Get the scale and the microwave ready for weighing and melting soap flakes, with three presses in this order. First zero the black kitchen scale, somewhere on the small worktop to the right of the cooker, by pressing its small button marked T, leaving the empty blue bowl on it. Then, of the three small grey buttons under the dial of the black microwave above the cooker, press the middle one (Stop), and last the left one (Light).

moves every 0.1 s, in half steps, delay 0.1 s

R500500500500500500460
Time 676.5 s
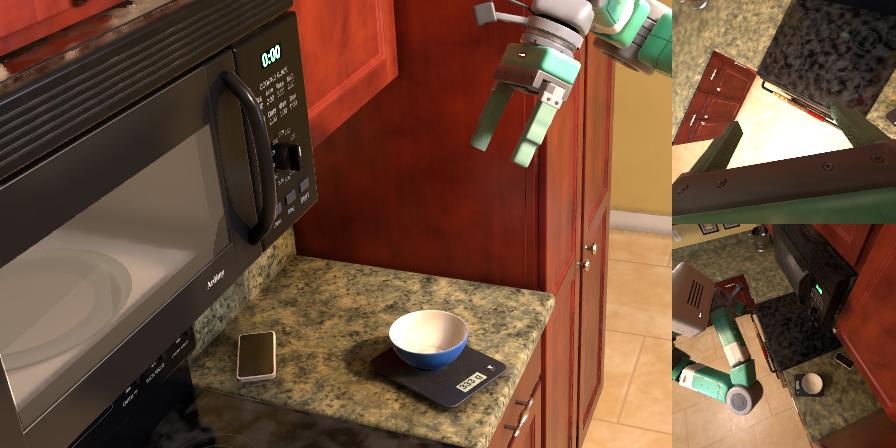C527 R536613517452582468473520594110e600606603

R500510508501502499460
R502526523504504499460
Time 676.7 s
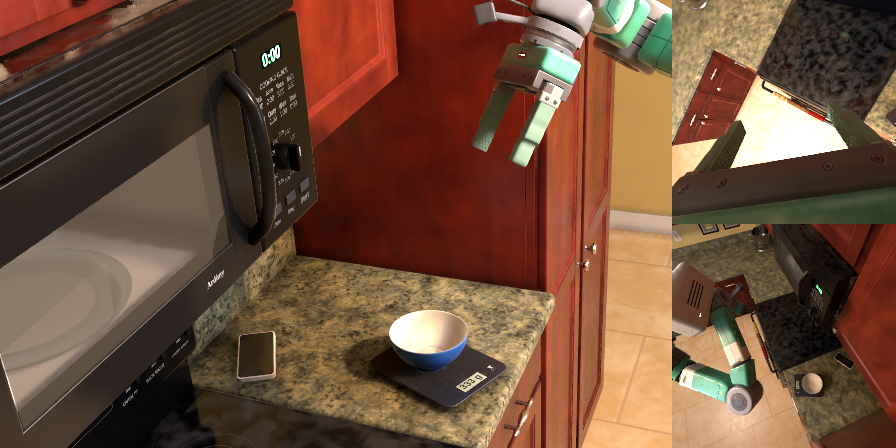C527 R536613517452582468473520594091e600606603

R502550541507508499460
R502568558510512499460
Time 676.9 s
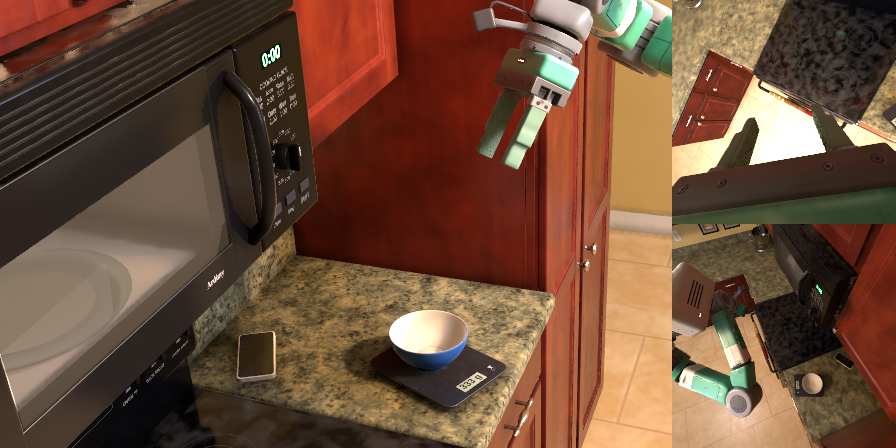C527 R536616520452583471475519595055e602607604

R503582568511514498460
R505586571511516498474
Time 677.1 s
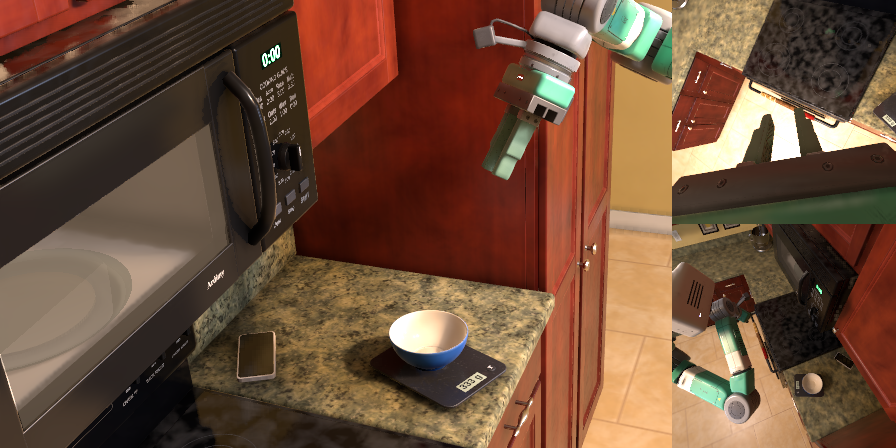C527 R537624527451584476479515597016e607612605

R507586572513518499500
R508586574513520499500
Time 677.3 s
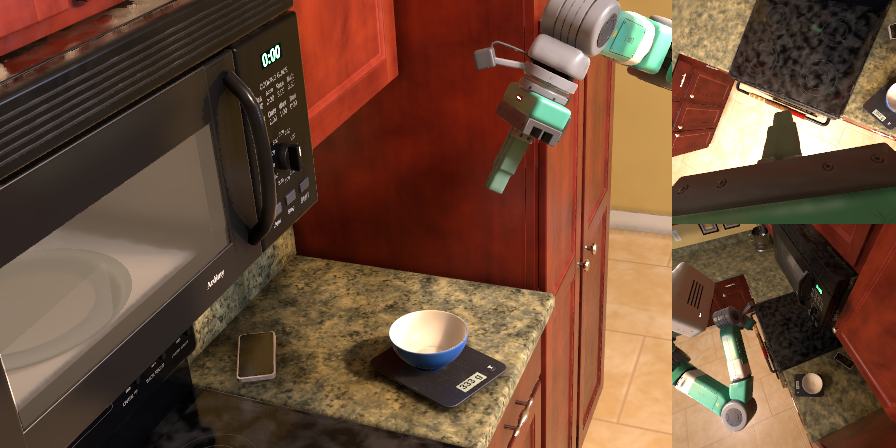C527 R537633534450585482485512598000e614617607

R510586573513520499500
R511586571511520501500
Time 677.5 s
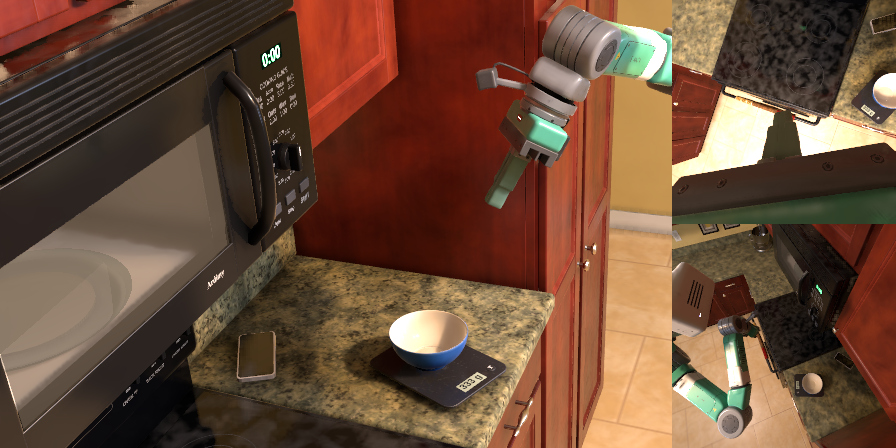C527 R538643542449586489492508599000e621622607

R511584568511520503500
R511586568511522503500
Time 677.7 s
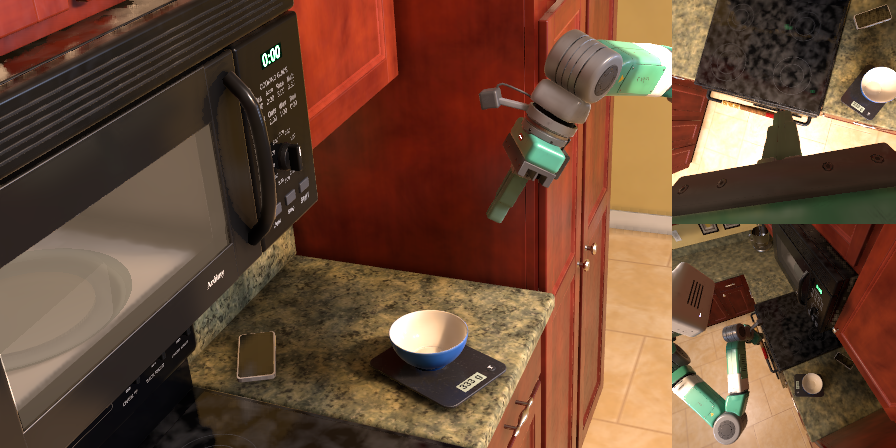C527 R539652549448586496499504600000e628627607

R512586570510522502500
R514584569508522503500
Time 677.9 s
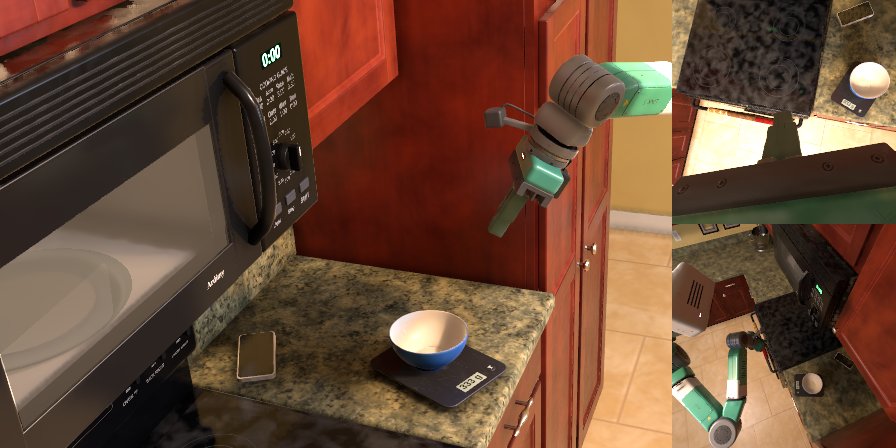C527 R540661557447585503507500600000e636632606

R515586567508520506500
R517588569508520506500
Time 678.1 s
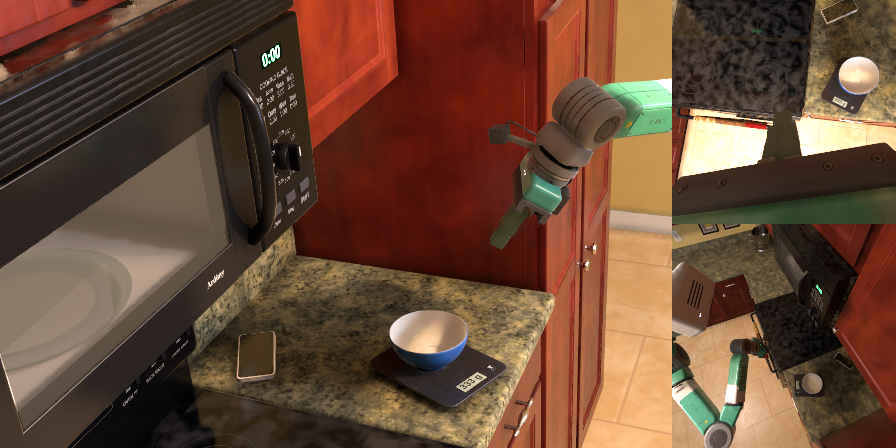C527 R542670564447584510514498599000e643637604

R517586569508520506500
R518586567507520507500
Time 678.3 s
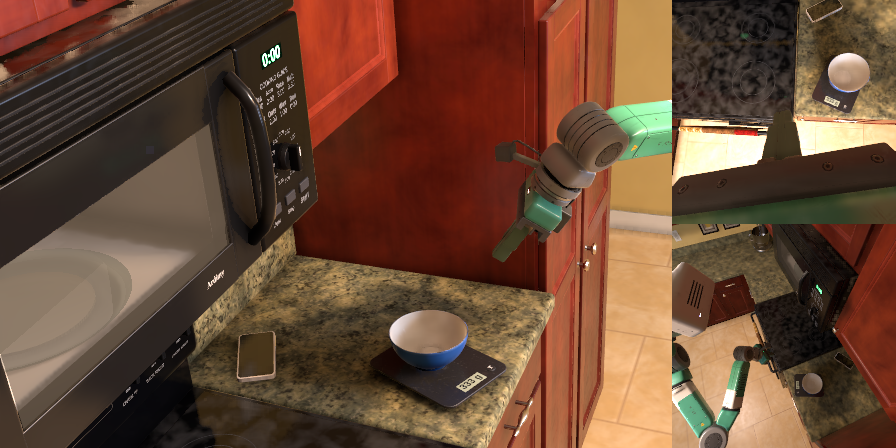C527 R543679571446583516521495598000e650642601

R520588566505518509500
R521588565505518509500
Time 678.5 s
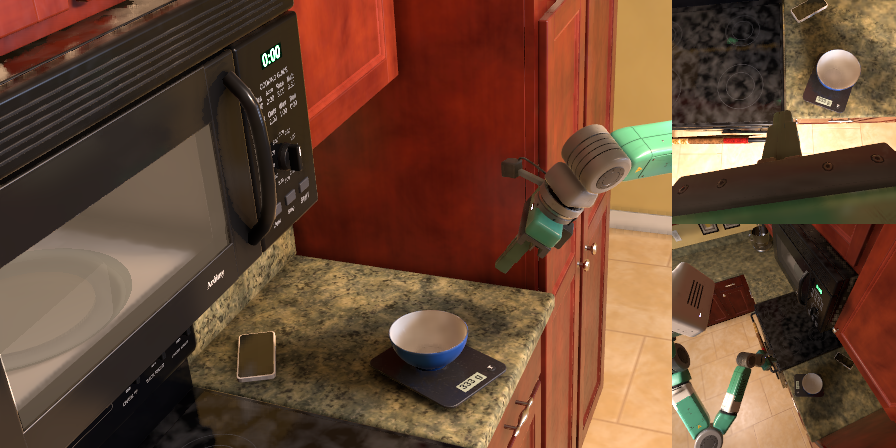C527 R545688578445581521528494596000e657646597

R523586563504516510500
R521586562504514510500
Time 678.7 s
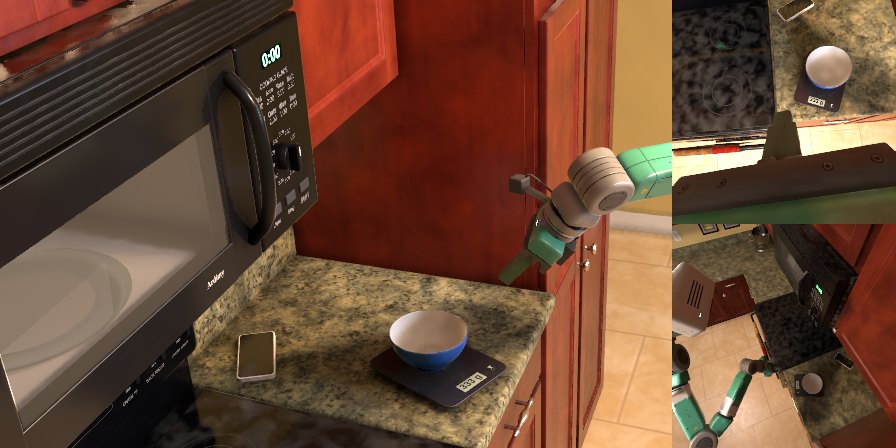C527 R547697584444578526534493594000e663650593

R524586562504512510500
R524586562502512511500e543564423
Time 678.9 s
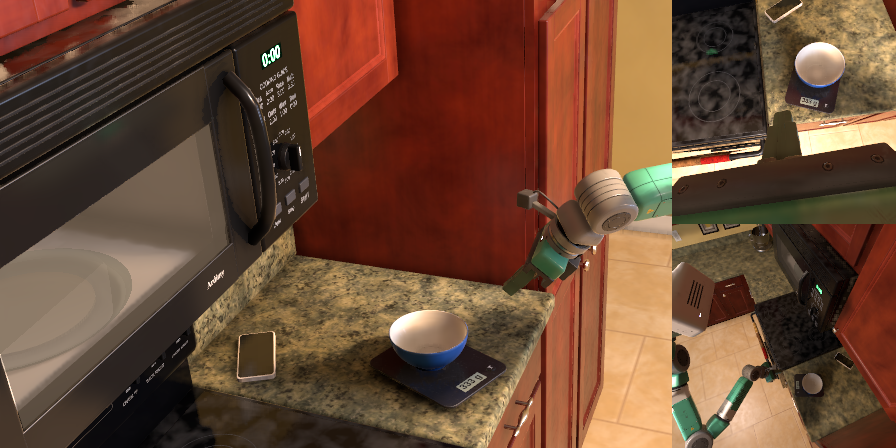C527 R550706591442576529538493592000e668654588

R527588562502510511500e541602379
R526586558504508513500e527596375
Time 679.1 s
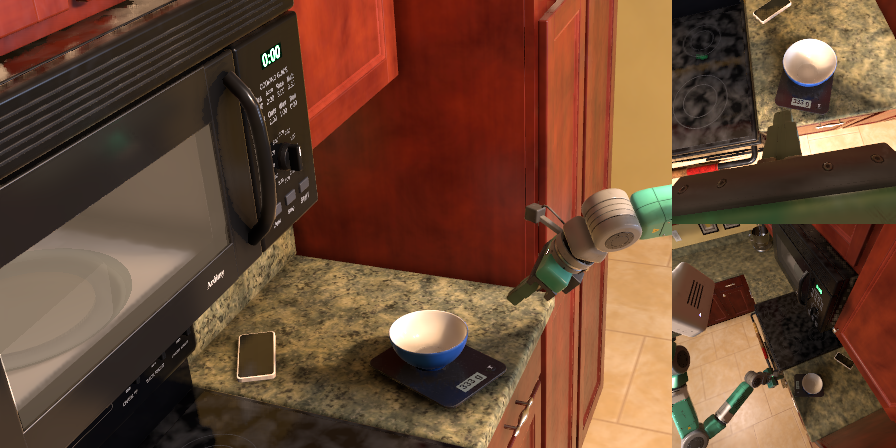C527 R553716597440574532542495591000e673660581

R527586559504504513500e515560413
R529588558501500510500e507534445
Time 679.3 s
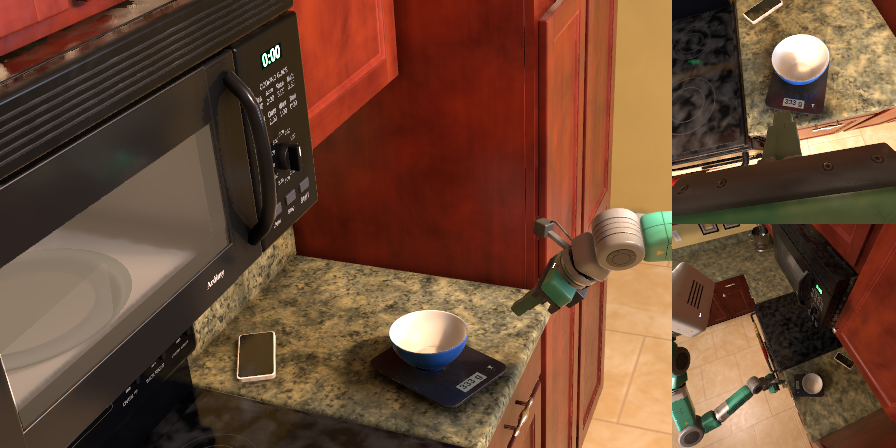C527 R555725603438570534544495590000e675670568

R530586557498498510500e499526460
R530584551498496510500e493520474
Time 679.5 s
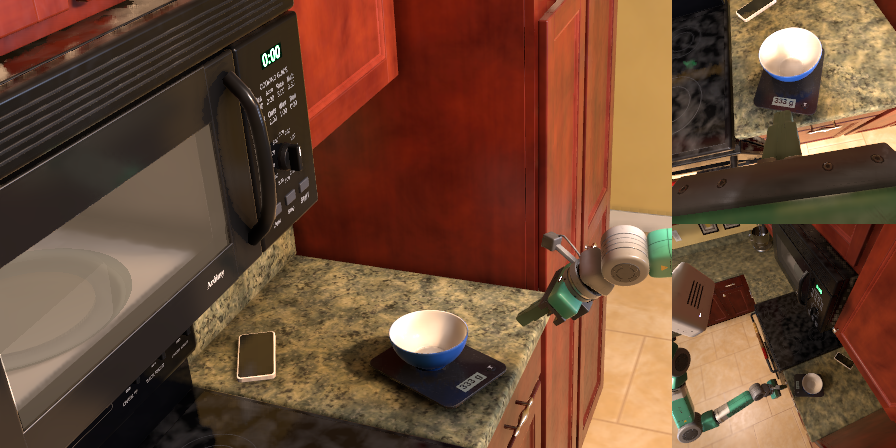C527 R558734609435568534544497590000e676674563

R528572545500496508500e490510492
R522556536500496506500e492500510
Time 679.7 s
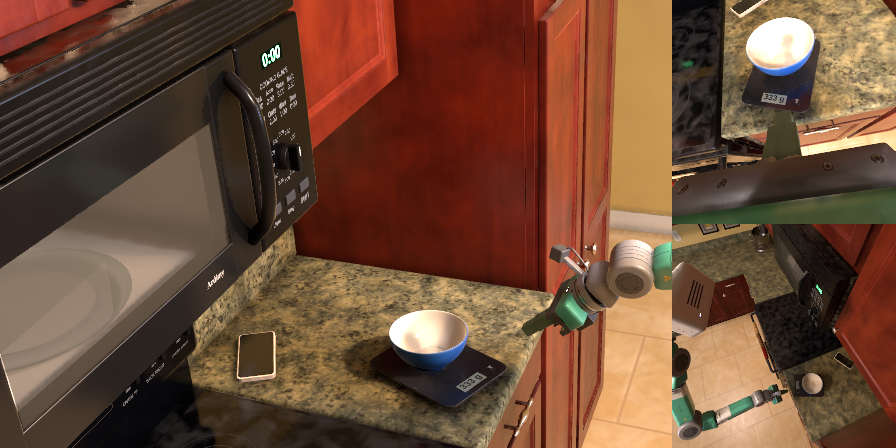C527 R561743614432566532542499591000e675676560

R515534522500498503500e495494515
Re498494510
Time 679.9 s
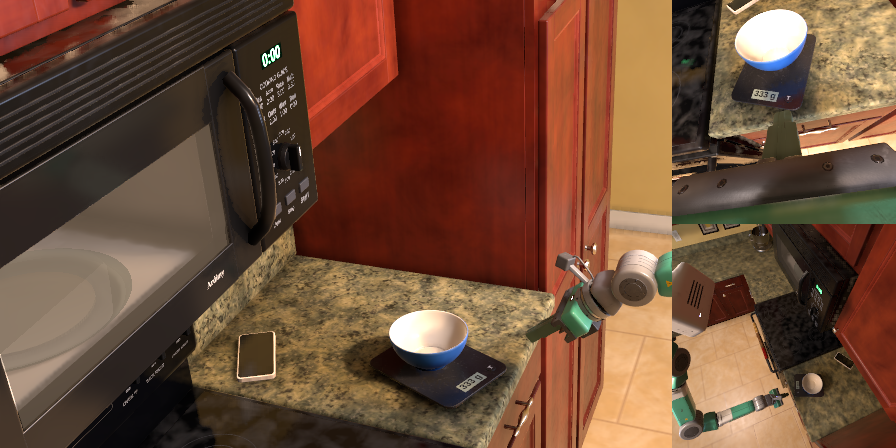C527 R563748617430565531541500591000e674676561

hold
R500500500
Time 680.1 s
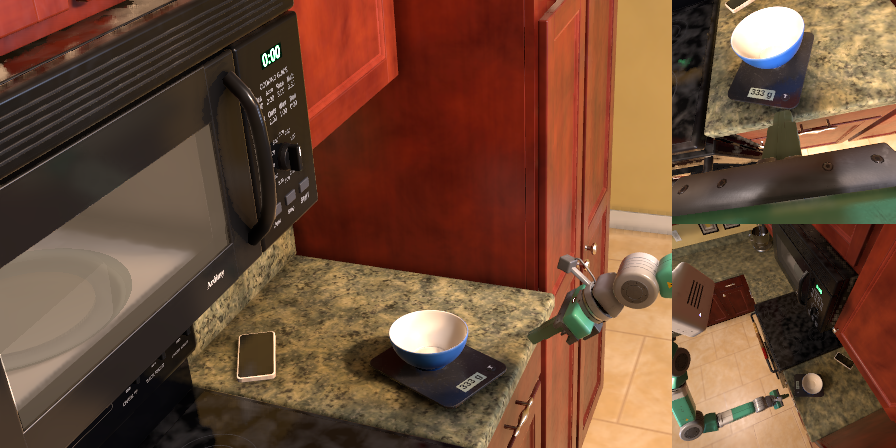C527 R564749618430564531541500591000e674675562

hold
R496502501
R484508506
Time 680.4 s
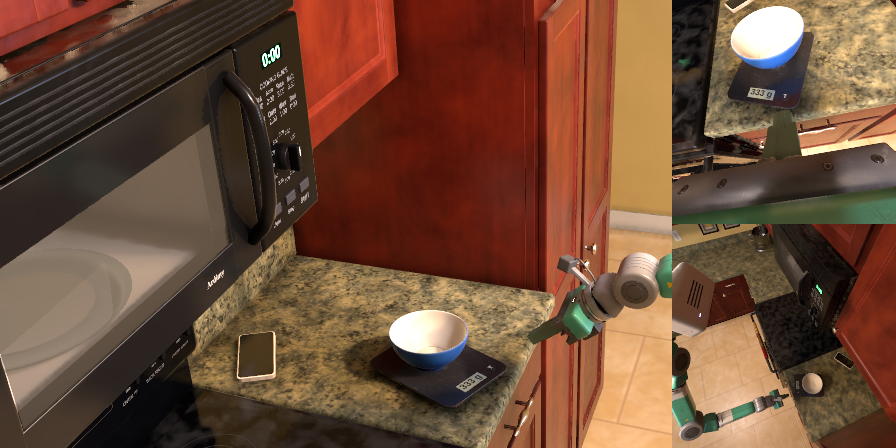C527 R564749618430565531541500591000e674675562

R467518514
R445530523
